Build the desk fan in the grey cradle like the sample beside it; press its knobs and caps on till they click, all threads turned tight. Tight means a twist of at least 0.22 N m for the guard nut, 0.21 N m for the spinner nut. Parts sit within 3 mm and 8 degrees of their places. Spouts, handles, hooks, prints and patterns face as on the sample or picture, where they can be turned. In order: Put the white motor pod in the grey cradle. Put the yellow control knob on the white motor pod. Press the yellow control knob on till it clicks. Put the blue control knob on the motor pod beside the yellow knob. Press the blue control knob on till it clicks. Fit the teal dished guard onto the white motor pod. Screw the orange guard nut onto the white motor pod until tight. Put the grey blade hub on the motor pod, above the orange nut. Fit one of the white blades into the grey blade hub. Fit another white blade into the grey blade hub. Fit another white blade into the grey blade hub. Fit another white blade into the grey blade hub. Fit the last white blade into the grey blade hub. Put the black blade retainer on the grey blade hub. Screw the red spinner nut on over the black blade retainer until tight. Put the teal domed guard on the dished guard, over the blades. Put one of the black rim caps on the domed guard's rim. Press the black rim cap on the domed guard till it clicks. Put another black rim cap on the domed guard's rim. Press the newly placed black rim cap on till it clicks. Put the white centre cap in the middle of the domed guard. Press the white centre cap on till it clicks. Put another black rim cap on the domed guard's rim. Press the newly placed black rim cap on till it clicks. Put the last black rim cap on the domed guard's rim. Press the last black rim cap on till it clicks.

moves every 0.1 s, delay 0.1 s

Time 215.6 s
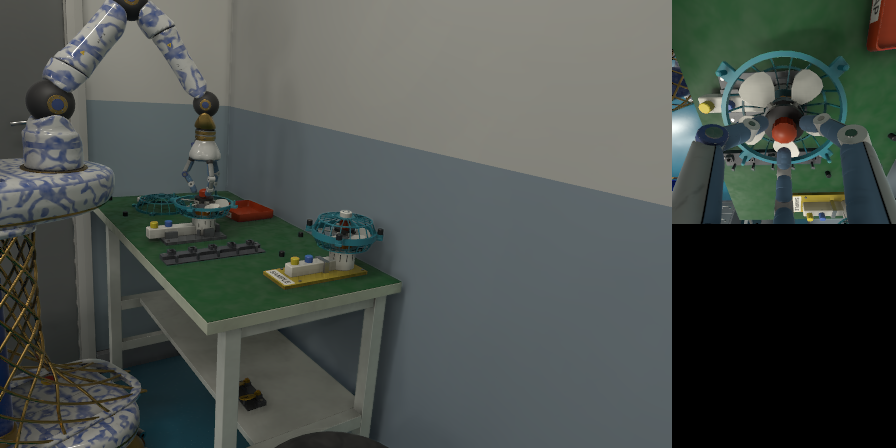C515 R408587642500600500599500517042t500471647i525514646m475515647e358462630

R500499500500447500500
R500499500500446500500
R500500500500446500500
R500500500500447501500
R500500500500447501500
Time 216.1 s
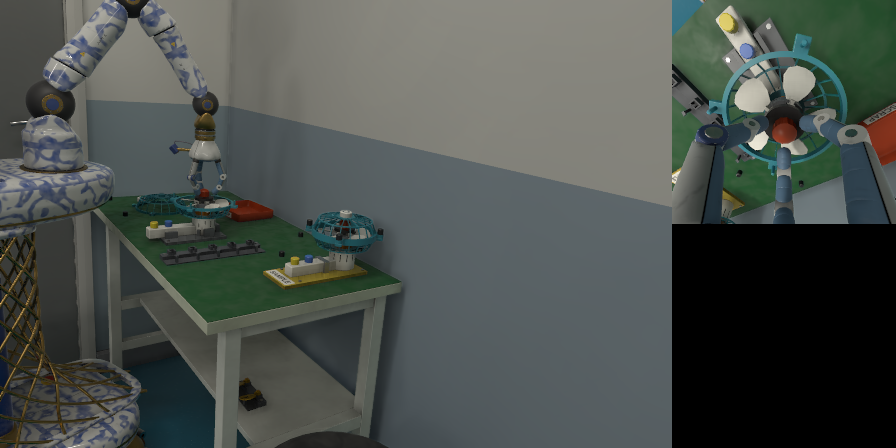C515 R408587642500600500527500596042t500471647i525514646m475515647e363460620

R500500500500446500500
R500500500500446500500
R500500500500446500500
R500500499500446500500
R499500499500446500500
